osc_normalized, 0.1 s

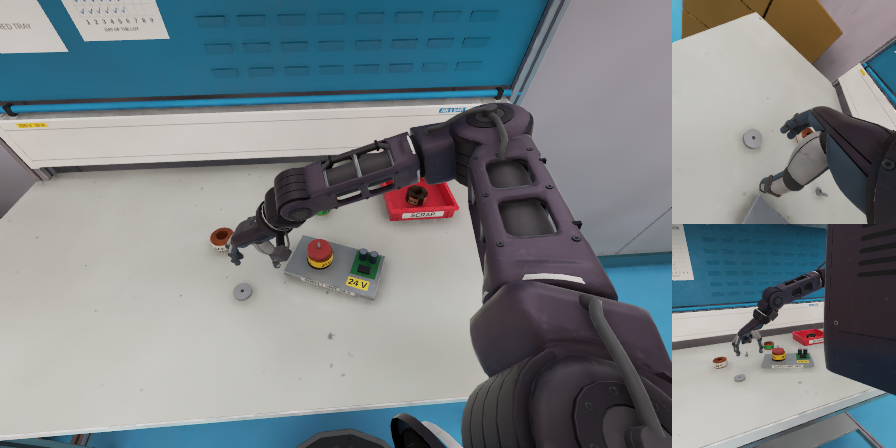R 479 -56 90, -1 -1 -100, 62 78 -1, 65, tips 12 1 104, 20 78 106, 5 78 105, -8 34 56, -18 32 50. Base. Head -28 48. Camera 121 -39 558, 59 -31 -74, -47 -88 0

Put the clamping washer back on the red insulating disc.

[0.007, 0.090, -0.096, 0.000, 0.000, 0.000, -0.61, 0.000, 0.000, 0.000, 0.000, 0.000, 0.000, 0.000, 0.000, 0.000, 0.000, 0.000, 0.000, 0.000, 0.000, 0.000, 0.000, 0.000, 0.000, 0.000, 0.000]
